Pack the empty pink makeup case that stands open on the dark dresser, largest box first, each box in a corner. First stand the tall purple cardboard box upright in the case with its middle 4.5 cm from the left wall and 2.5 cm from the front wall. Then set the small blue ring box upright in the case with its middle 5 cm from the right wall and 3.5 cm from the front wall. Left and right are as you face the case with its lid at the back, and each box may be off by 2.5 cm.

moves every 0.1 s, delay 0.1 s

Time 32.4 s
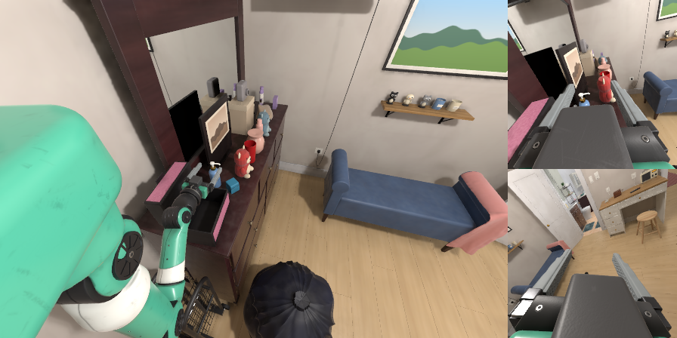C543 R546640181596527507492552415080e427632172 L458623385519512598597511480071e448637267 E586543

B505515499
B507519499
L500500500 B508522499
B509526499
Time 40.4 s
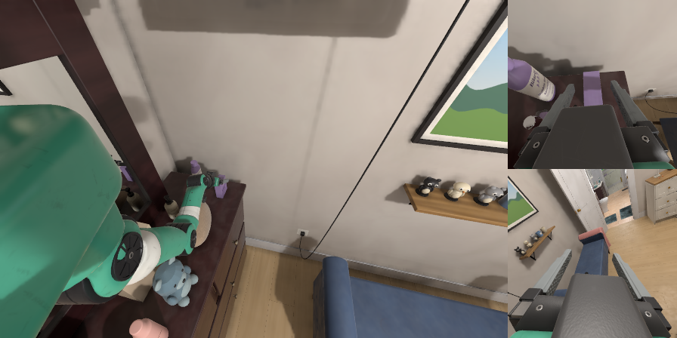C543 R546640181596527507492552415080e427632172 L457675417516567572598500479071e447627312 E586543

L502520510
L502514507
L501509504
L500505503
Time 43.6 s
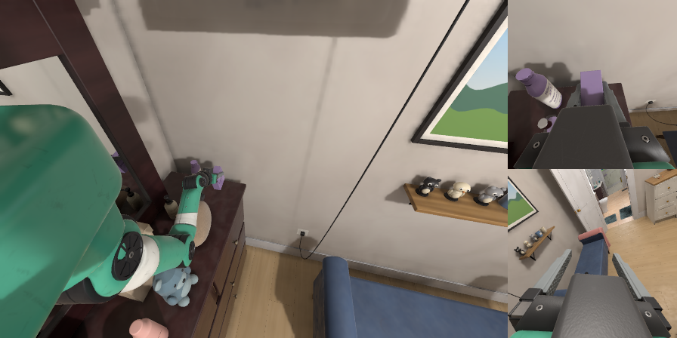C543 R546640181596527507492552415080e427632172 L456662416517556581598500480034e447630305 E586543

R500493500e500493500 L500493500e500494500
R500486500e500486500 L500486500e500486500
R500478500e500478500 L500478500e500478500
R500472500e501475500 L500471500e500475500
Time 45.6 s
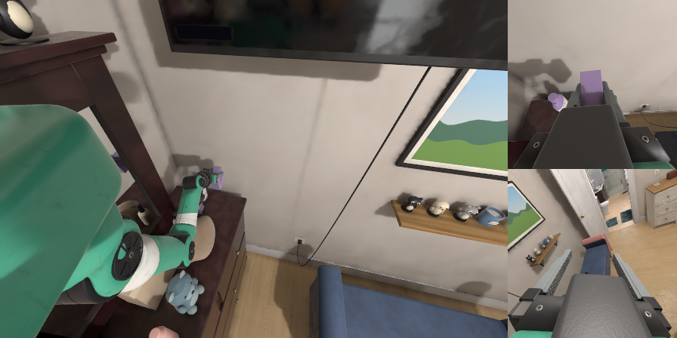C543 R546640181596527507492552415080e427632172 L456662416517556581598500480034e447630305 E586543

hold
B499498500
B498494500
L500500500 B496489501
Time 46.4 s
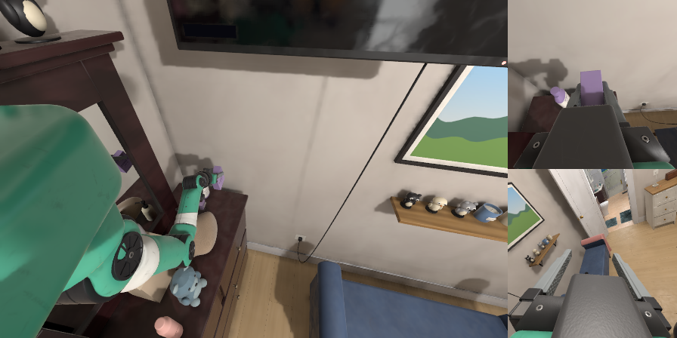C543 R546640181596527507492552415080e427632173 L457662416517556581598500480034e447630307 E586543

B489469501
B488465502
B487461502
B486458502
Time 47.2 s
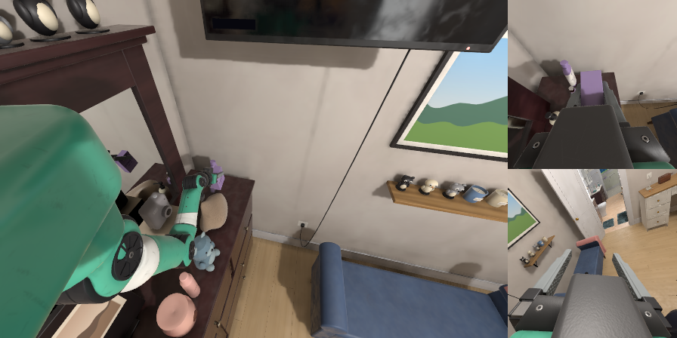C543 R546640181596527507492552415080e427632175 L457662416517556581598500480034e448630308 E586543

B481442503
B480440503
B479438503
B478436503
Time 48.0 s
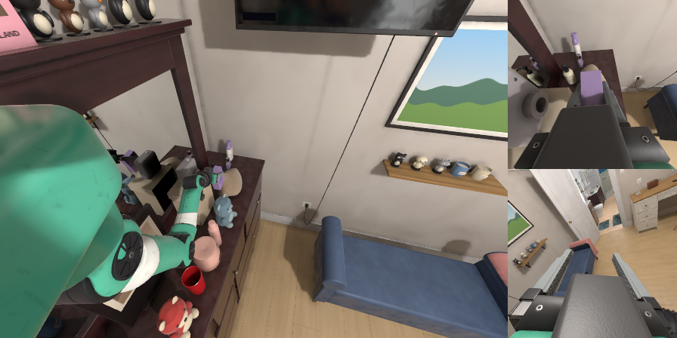C543 R546640181596527507492552415080e427632176 L457662416517556581598500480034e448630309 E586543

B476428503
B476427504
B476427504
B475428503
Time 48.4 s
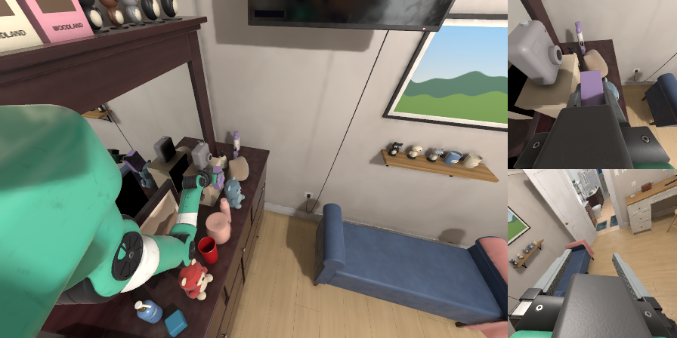C543 R546640181596527507492552415080e428632176 L457662416517556581598500480034e448630310 E586543

B475428503
B476428503
B476429504
B476430503
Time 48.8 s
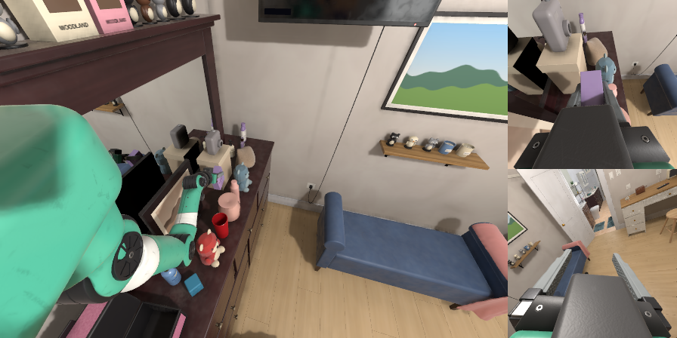C543 R546640181596527507492552415080e428632176 L457662416517556581598500480034e448630310 E586543

B477431503
B477432503
B478434503
B478436503
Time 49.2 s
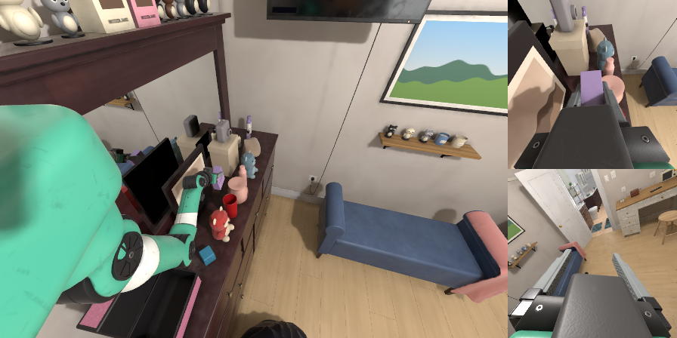C543 R546640181596527507492552415080e428632176 L457662416517556581598500480034e448630309 E586543

B479439503
B480441503
B481443503
B482445503
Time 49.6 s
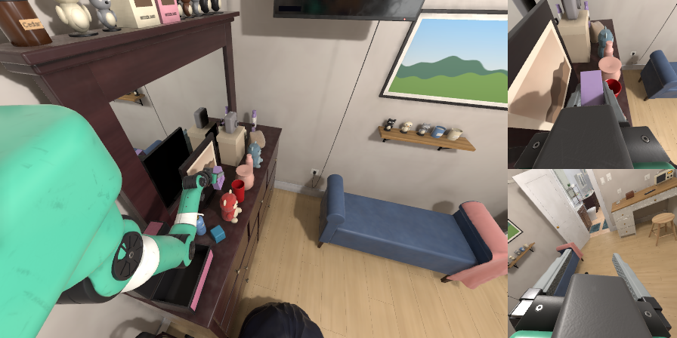C543 R546640181596527507492552415080e427632175 L457662416517556581598500480034e448630309 E586543

B483449502
B484452502
R500500501 B485456502
B486459502
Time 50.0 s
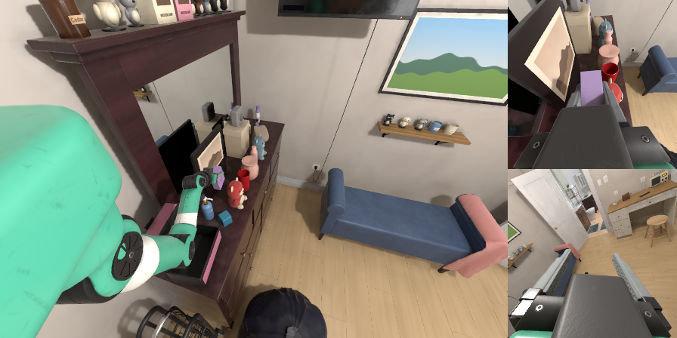C543 R546640181596527507492552415080e427632174 L457662416517556581598500480034e448630308 E586543

B487462502
B488466502
B490470501
B491474501
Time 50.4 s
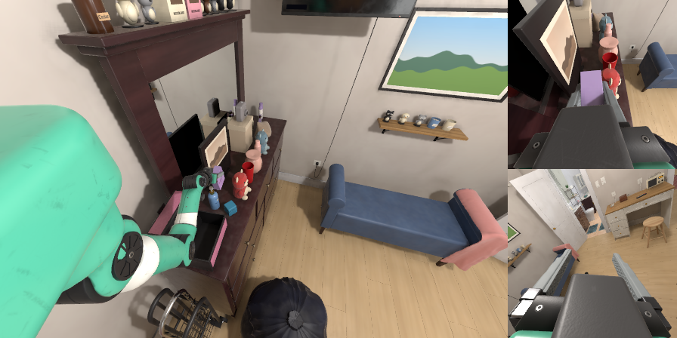C543 R546640181596527507492552415080e427632173 L457662416517556581598500480034e448630307 E586543

B492478501
B494483501
B496487501
B497491500
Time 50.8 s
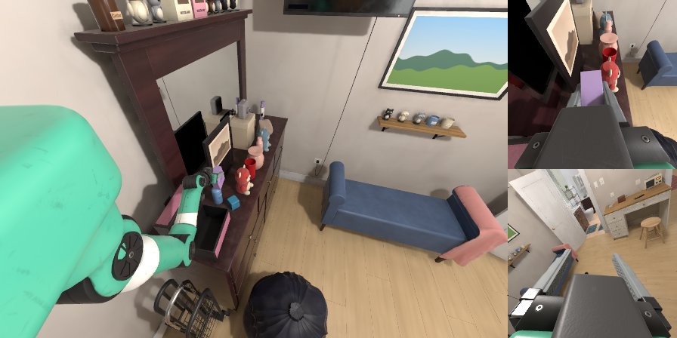C543 R546640181596527507492552415080e427632172 L457662416517556581598500480034e447630306 E586543

B498495500
hold
hold
hold
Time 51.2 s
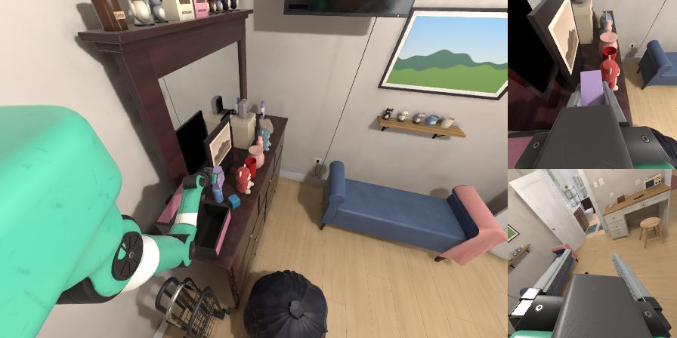C543 R546640181596527507492552415080e427632172 L457662416517556581598500480034e447630306 E586543

hold
L498507490
L495514479499501500500
L493522466498501501500
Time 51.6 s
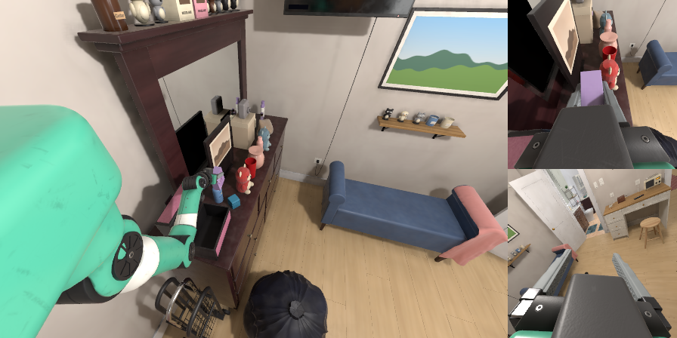C543 R546640181596527507492552415080e427632172 L456663415517556581598500480034e447631305 E586543

L491524459498500501500
L491526451497499501500
L492526445497499500500
L493524441496500501500
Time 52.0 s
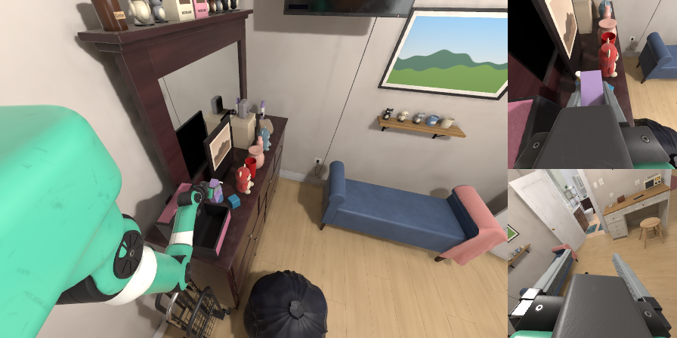C543 R546640181596527507491552415080e427632172 L453671400516559579598500480034e447635292 E586543

L494521440496500501500
L496516442
L497512447497500500500
L498508456
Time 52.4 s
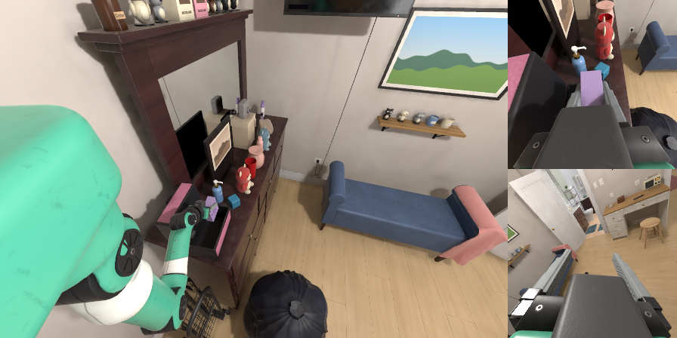C543 R546640181596527507491552415080e427632172 L452678379516562577598500480034e448637273 E586543

L499506465498500500500
L500503475
L500502483
hold
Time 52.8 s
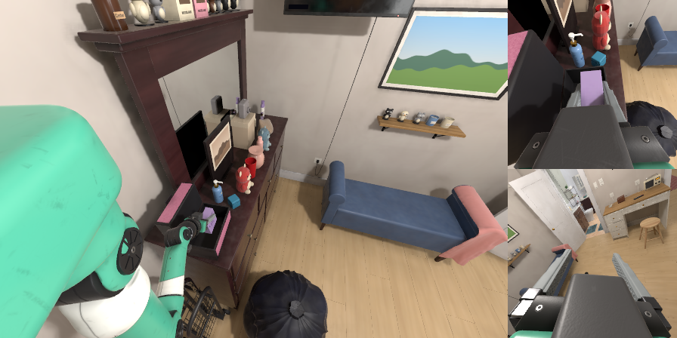C543 R546640181596527507492552415080e427632172 L451680368516564575598500480034e450636261 E586543

hold
hold
L500500500499500500500
hold
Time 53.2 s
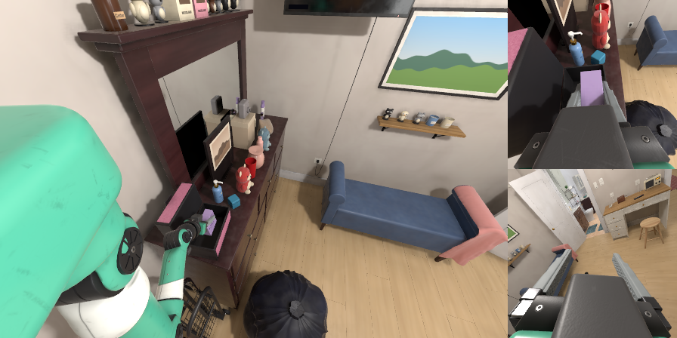C543 R546640181596527507492552415080e427632172 L451680366516564575598500480034e450636259 E586543

hold
hold
L499512496499499501500
L498525492498499501500
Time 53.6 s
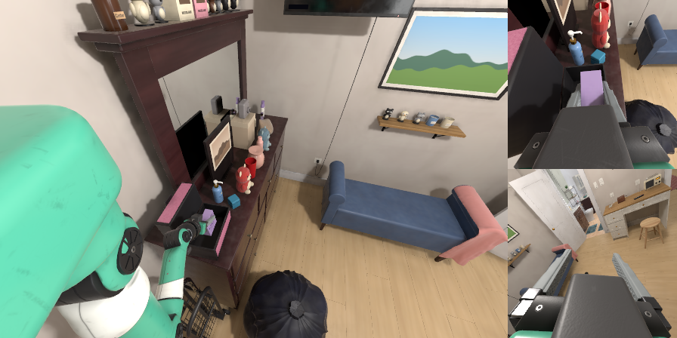C543 R546640181596527507492552415080e427632172 L451680366516564575598500480034e450636259 E586543

L498540487497499501500
L497548486496499501500
L497552487496499501500
L498551490495499501500
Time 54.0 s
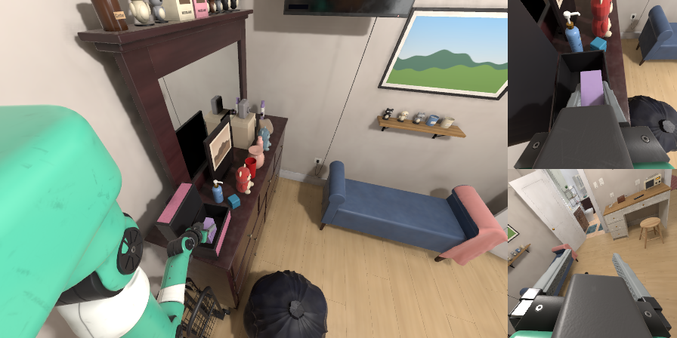C543 R546640181596527507492552415080e427632172 L451694362514567573598500481034e450636259 E586543

L498546492496499501500
L499539494496500501500
L499530495497500501500
L499521497
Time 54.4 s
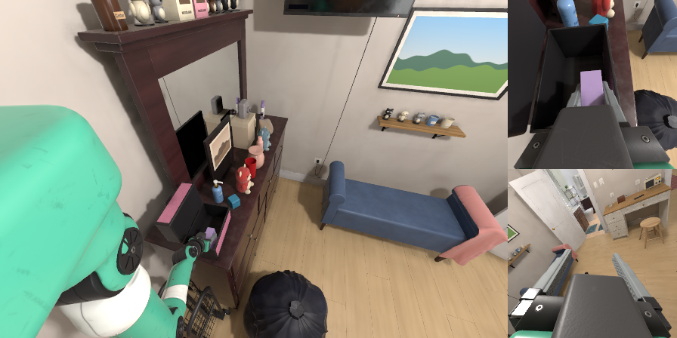C543 R546640181596527507492552415080e427632172 L450709359513570570598500482034e449636263 E586543

L499513498
L499508499499500500510
L500504500499500500509
hold
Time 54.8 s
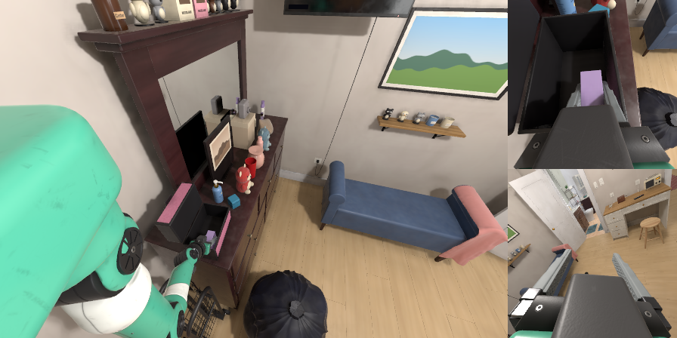C543 R546640181596527507492552415080e427632172 L450715359513571569598500482035e449637265 E586543

hold
L500500499
hold
hold
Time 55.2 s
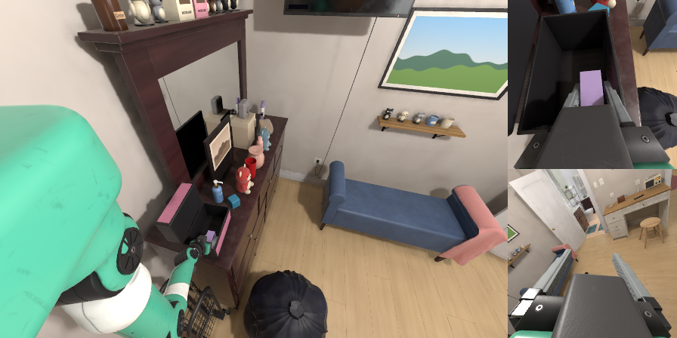C543 R546640181596527507492552415080e427632172 L450715359513572569598500482043e449637266 E586543

hold
hold
L500492501
L501483502501501500500
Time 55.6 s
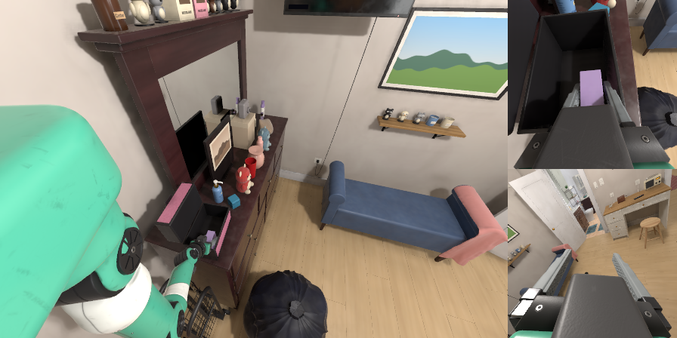C543 R546640181596527507492552415080e427632172 L450715359513572568598500482043e449637265 E586543

L501471504502501499500
L501463505503500499500
L501454507504500499500
L502448508505500499500
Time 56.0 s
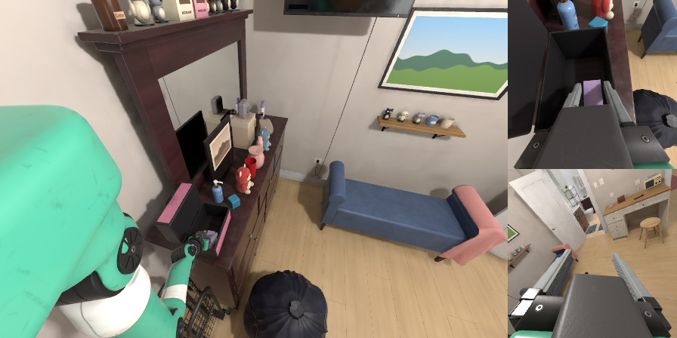C543 R546640181596527507492552415080e427632172 L450706360513570570598500481043e450636262 E586543

L502447508505500499500
L502451507505500499537
L501459505504500499500
L501468505
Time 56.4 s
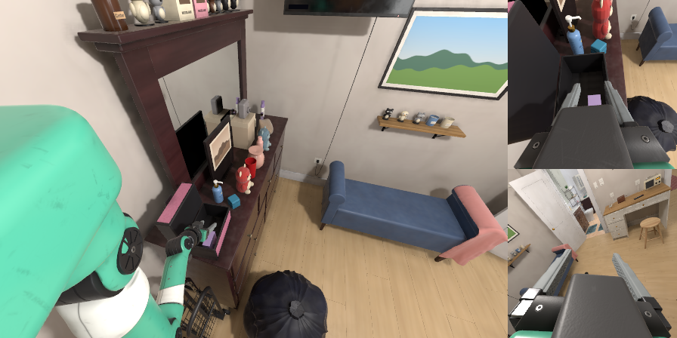C543 R546640181596527507492552415080e427632172 L451687362514566574598500481054e450636257 E586543

L501480503
L501491502501500500500
hold
hold
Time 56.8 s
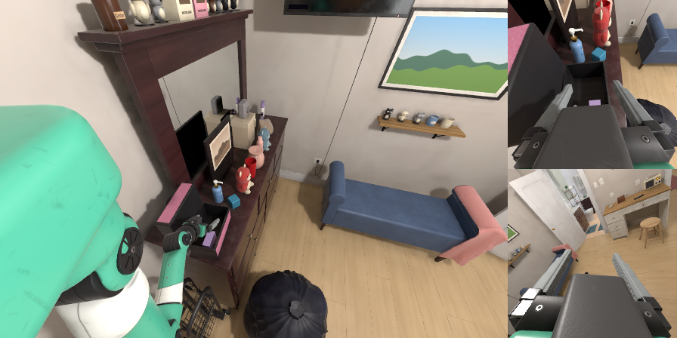C543 R546640181596527507492552415080e427632172 L451680363514565575598500481080e450635257 E586543

hold
hold
hold
B501500501
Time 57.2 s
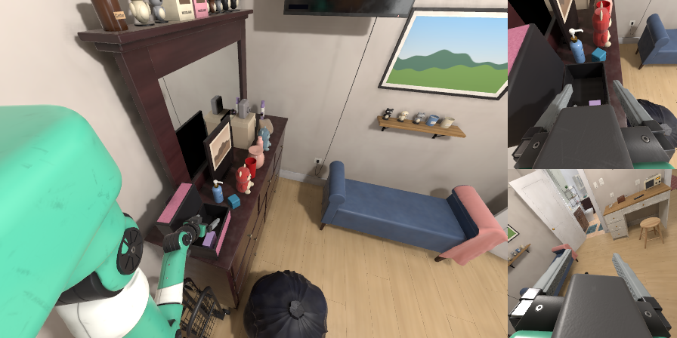C543 R546640181596527507492552415080e427632172 L451680363514565575598500481080e450635257 E586543

B505500506
L500500500 B511500512
B518501519
B524501525
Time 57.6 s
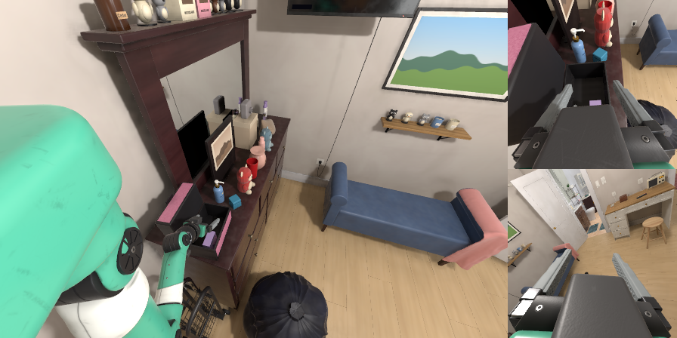C543 R546640181596527507492552415080e425632172 L451680363514565575598500481080e450635257 E586543

B529501532
B534501538
B540502543
B545503548
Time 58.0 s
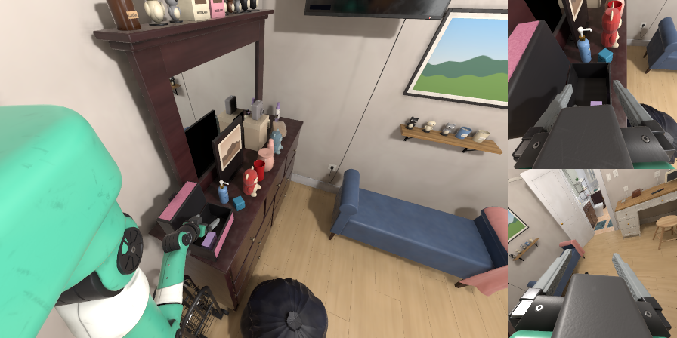C543 R546640181596527507492552415080e424632172 L451680363514565575598500481080e449635257 E586543

B549503553
B554503559
B558504563
B561505567
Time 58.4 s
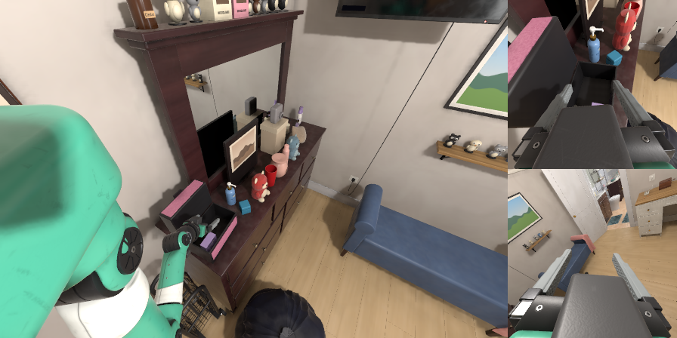C543 R546640181596527507491552415080e427632172 L451680363514565575598500481080e450635257 E586543

B564505570
B567505573
B570505576
B572506578
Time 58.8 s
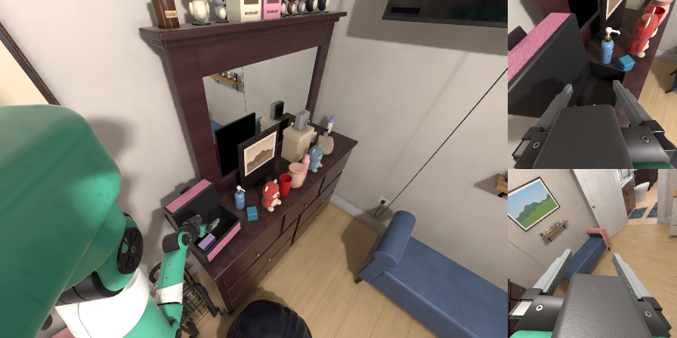C543 R546640181596527507491552415080e421632172 L451680363515565575598500481080e448635257 E586543

B573506580
B574506581
B574506581
B574506581
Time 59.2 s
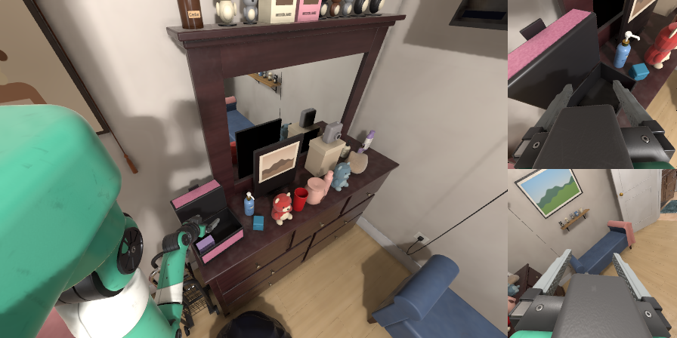C543 R546640181596527507491552415080e427632172 L451680363515565575598500481080e450635257 E586543

B574507581
B573506580
B571506578
B569505575
